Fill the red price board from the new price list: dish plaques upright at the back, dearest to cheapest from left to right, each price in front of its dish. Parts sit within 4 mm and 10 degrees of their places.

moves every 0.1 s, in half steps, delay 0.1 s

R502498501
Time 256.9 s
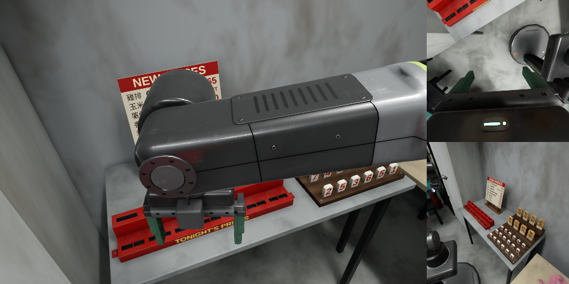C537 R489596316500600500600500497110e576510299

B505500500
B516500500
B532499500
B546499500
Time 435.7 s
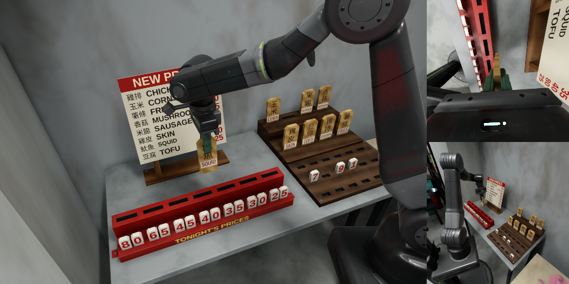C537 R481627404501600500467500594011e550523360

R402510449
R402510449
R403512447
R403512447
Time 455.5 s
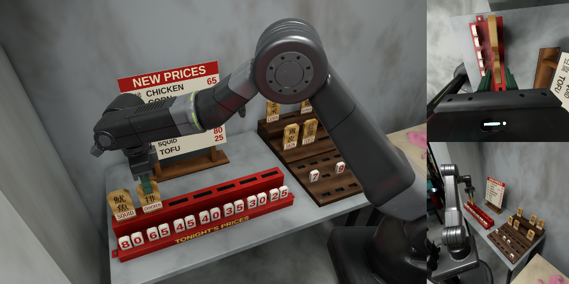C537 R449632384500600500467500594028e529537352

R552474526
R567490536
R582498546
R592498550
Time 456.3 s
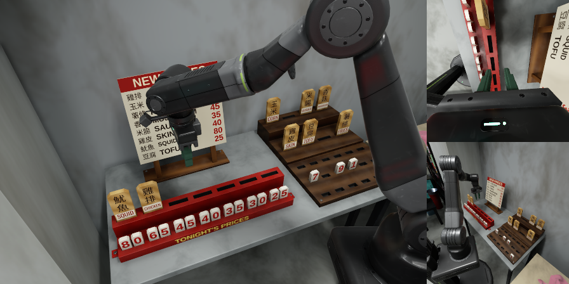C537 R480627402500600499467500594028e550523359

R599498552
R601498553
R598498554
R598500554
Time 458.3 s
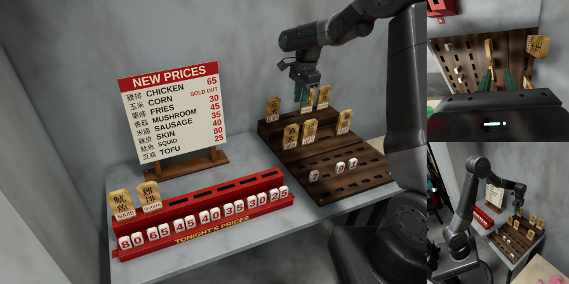C537 R575627474500600499467501594028e585525395

R574498581
R575500579
R575502579
R575504579
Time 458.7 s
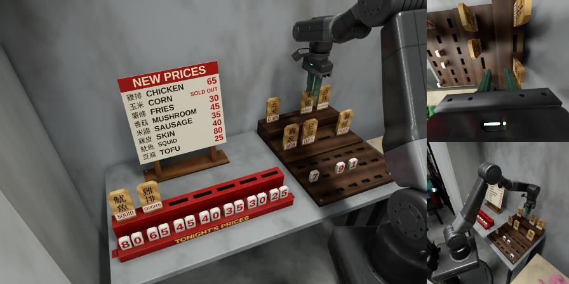C537 R593628495500600499467501594028e591534409

R568506575
R561508568
R549508553
R537508538
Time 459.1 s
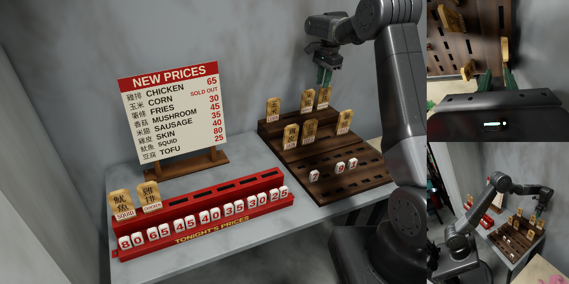C537 R606629510500600499467501594028e596546421

R524506522
R513504513
R504502505
hold
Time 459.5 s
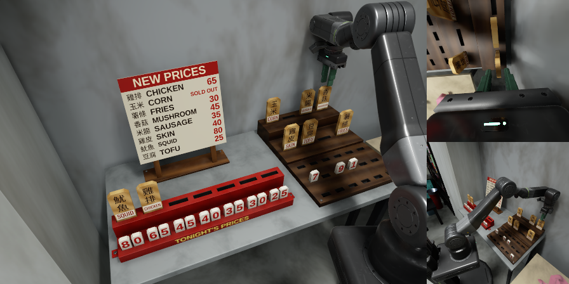C537 R610631514500600500467500594028e598550424

hold
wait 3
R499498494
hold
R498498496
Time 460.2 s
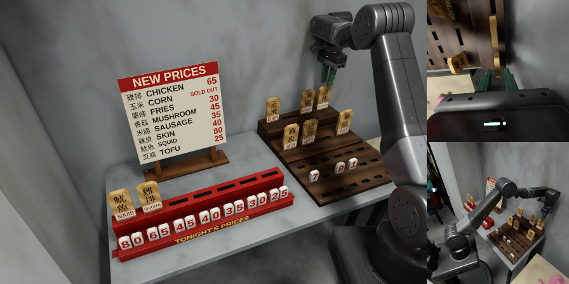C537 R609631513500600500467500594028e598550424

hold
hold
R501510498
R501522498
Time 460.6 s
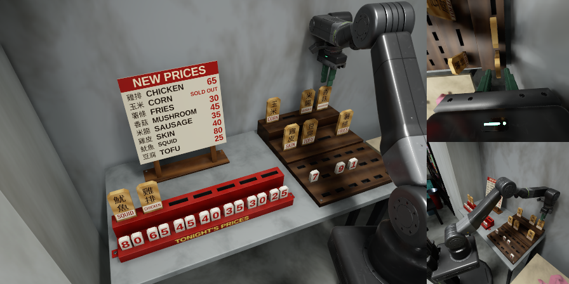C537 R609631513500600500467500594028e598550424

R501536498
R501542498
R499542497
R499534497
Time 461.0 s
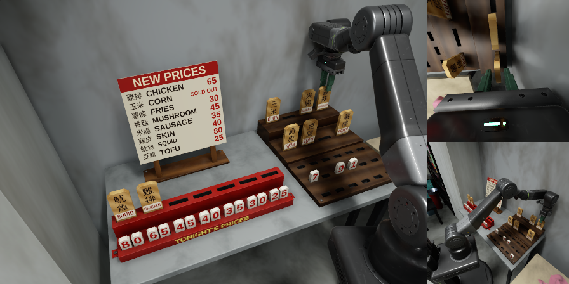C537 R609640513500600499467501594028e598552426

R498522499
R501514498
hold
hold
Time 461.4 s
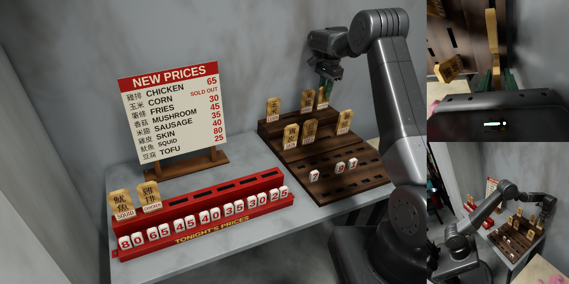C537 R609644513500600500467500594028e598554427

R499498497500500500472
hold
hold
hold
hold
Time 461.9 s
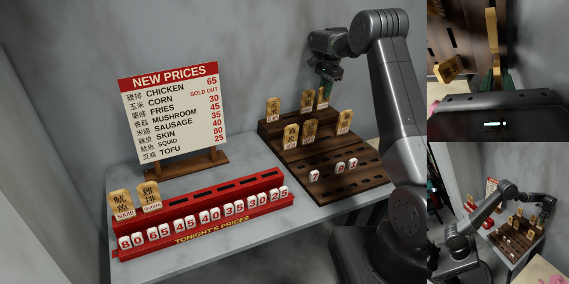C537 R609644513500600500467500594011e597554427

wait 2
R501490498
R501476498
R500450496
R501428491
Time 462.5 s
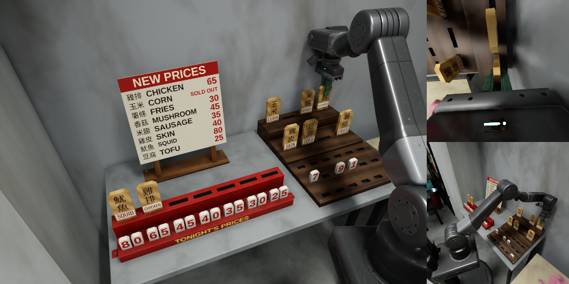C537 R609641513500600499467501594011e598552425

R503410481
R503408466
R495422445
R485442428
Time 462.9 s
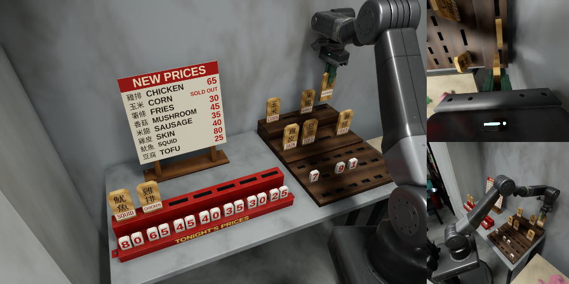C537 R610623508500600500467500594011e598541417

R465466418
R449484413
R436496411
R428498416
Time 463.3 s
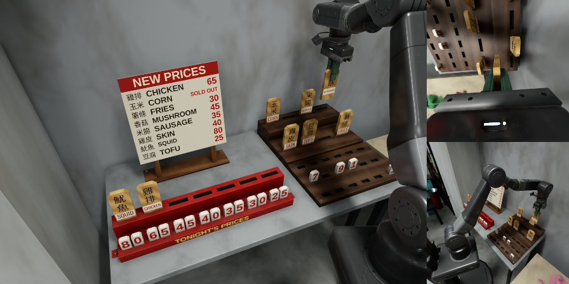C537 R602617491500600500467500594011e594527401

R423498420
R420498422
R417498425
R416498427
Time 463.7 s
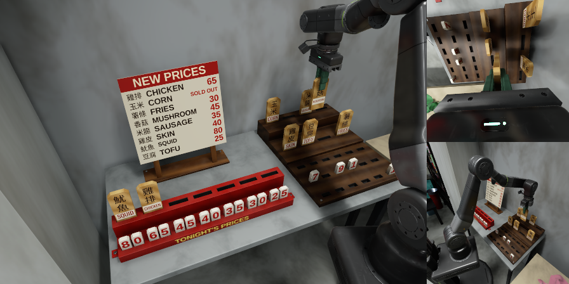C537 R585617474500600500467500594011e589520387

R416498427
R416498427
R416500427
R415502429
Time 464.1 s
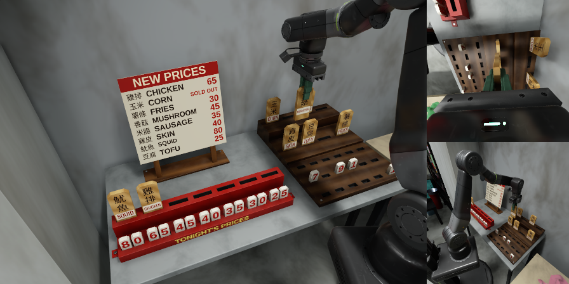C537 R567617458501600500467500594011e584516376

R414506430
R414510430
R413512432
R413512432
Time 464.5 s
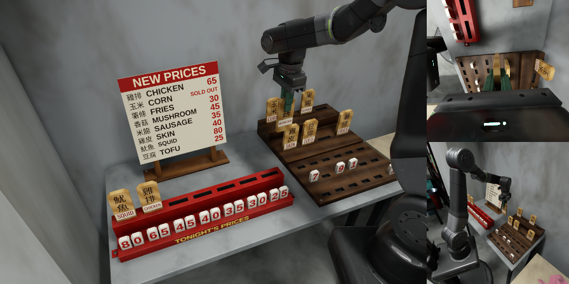C537 R548619443501600500467500594011e579514369

R412514434
R411514435
R410516437
R409516439
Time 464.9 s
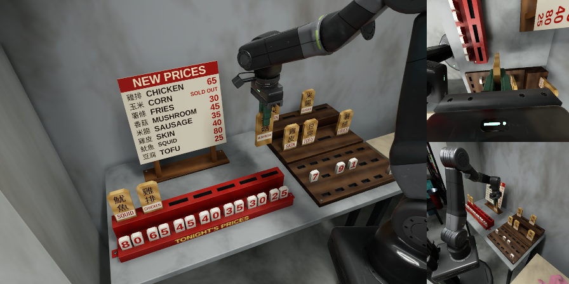C537 R526623427501600500467500594011e572514364

R409516441
R409514441
R407514442
R407514442
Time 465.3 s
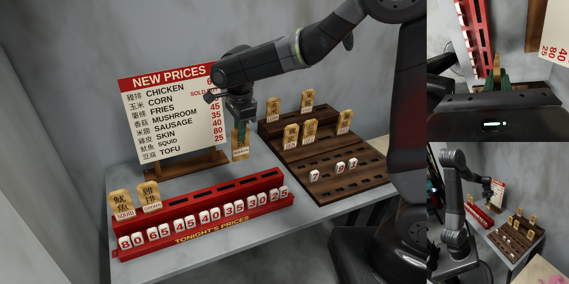C537 R506626415501600500467500594011e563517362

R408514443
R409514441
R408516443
R410516444
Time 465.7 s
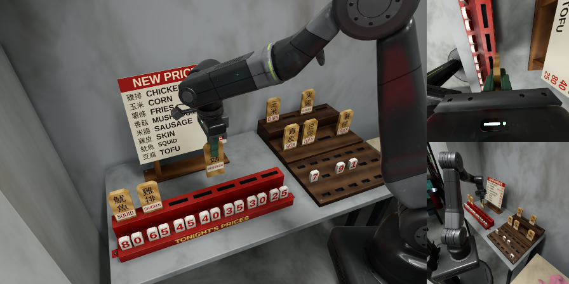C537 R489629404501600500467501594011e551522358

R415516447
R426514452
R441514462
R456512472
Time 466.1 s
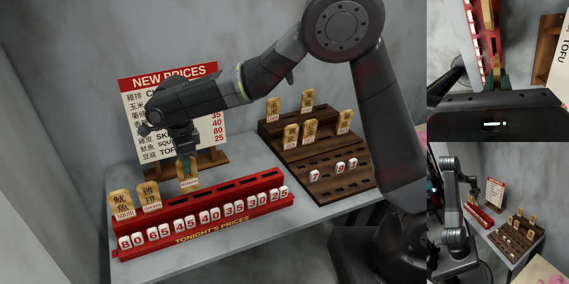C537 R471633393501600500467500594011e541528355

R473512483
R487508491
R495504497
hold
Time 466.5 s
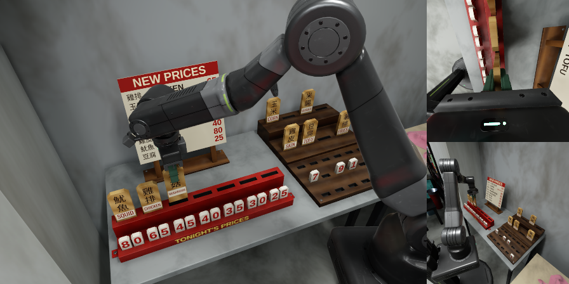C537 R465635389500600500467501594011e537530354

hold
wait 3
R504500500
R506500502
R503498502
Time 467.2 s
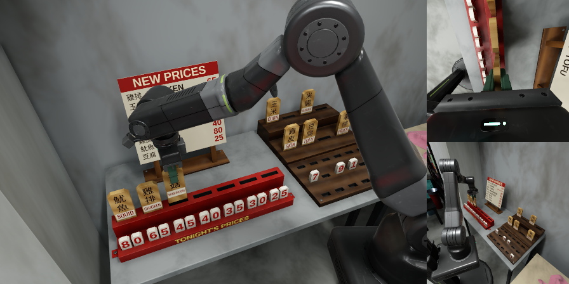C537 R466635390500600500467501594011e538530354

hold
hold
R503500499
R503504499
R503508499
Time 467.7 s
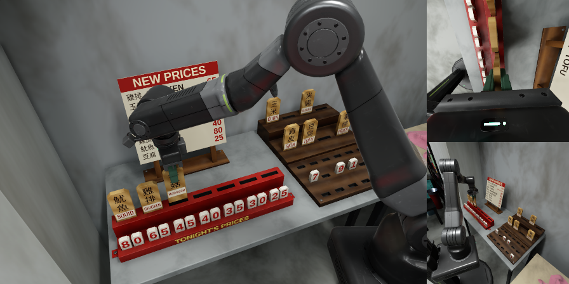C537 R466636390500600500467501594011e537530355

R501510498
R503510499
R503510499
R502510501
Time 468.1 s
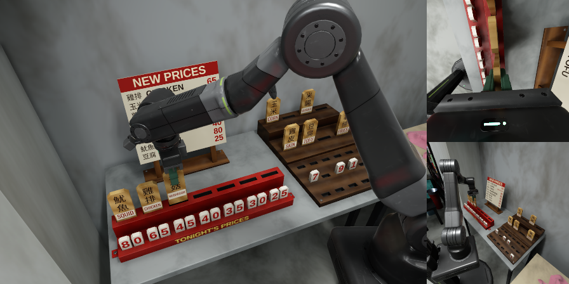C537 R466638390500600500467500594011e536531355

R502510501
R503510499
R503510499
R503510499
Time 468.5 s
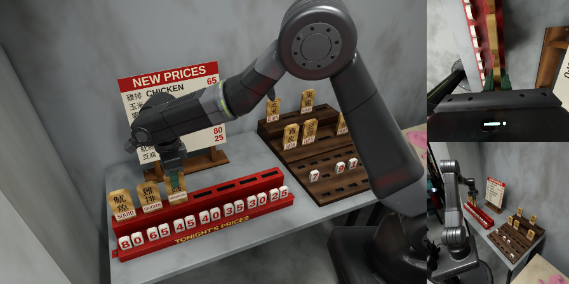C537 R466640390500600499467501594011e535532355

R502510501
R503508499500500500517
R503504499
hold
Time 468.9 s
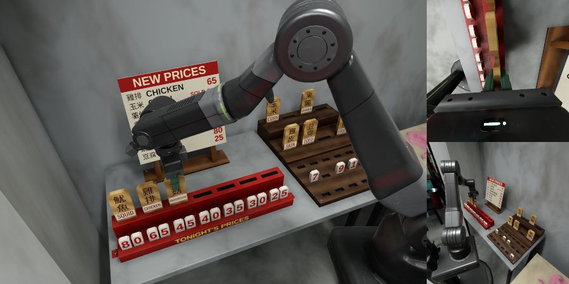C537 R466643390500600499467501594017e535532355

hold
hold
hold
hold
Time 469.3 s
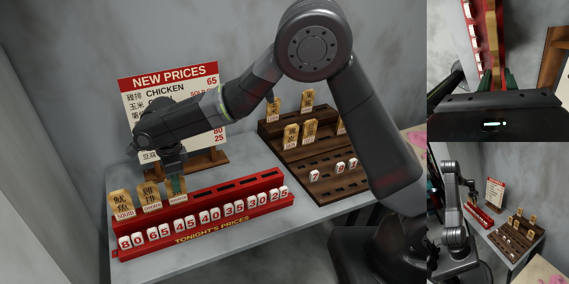C537 R466643390500600499467501594028e535532355

hold
hold
R500490500
R502478501
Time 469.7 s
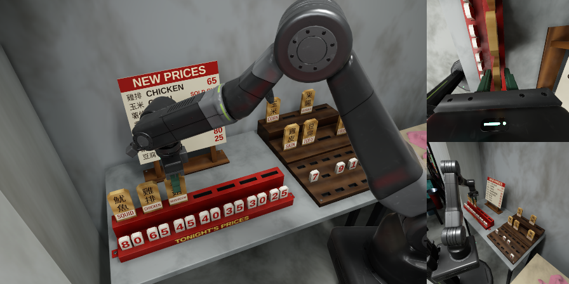C537 R465642390500600499467501594028e535532355

R504456500
R508438503
R518436509
R530450517
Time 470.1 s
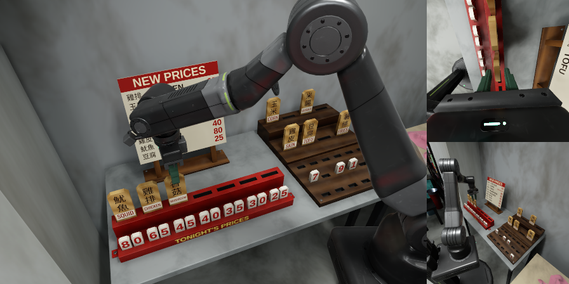C537 R468630391500600500467500594028e540528354

R545472527
R560490536
R578498546
R588502552
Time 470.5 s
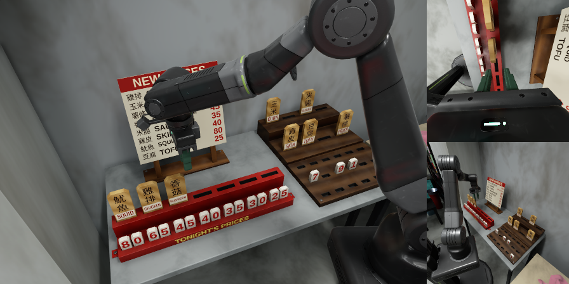C537 R481628400500600499467501594028e548523357

R593506555
R595508556
R597510556
R597510556
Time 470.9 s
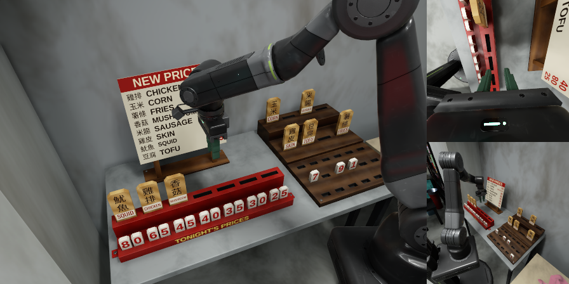C537 R499629410500600499467501594028e558519361

R595512556
R595512556
R593512558
R595512559
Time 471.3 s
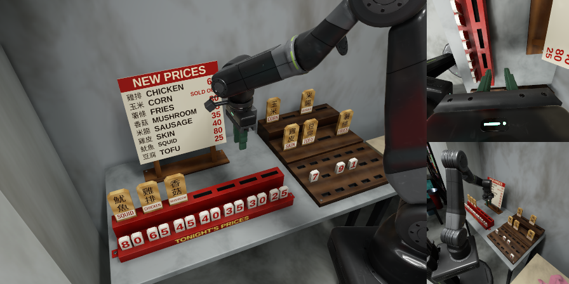C537 R521632425500600499467501594028e566517366

R592512560
R591512561
R589512565
R588512566
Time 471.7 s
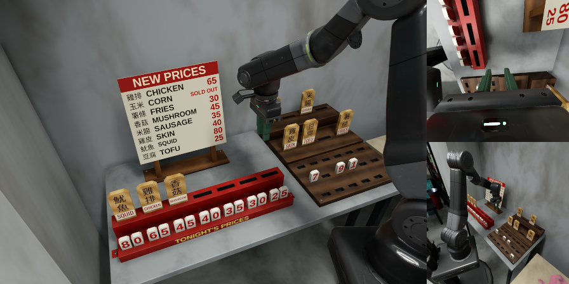C537 R538635437500600499467501594028e571518374

R587512568
R583512568
R575512565
R566510560
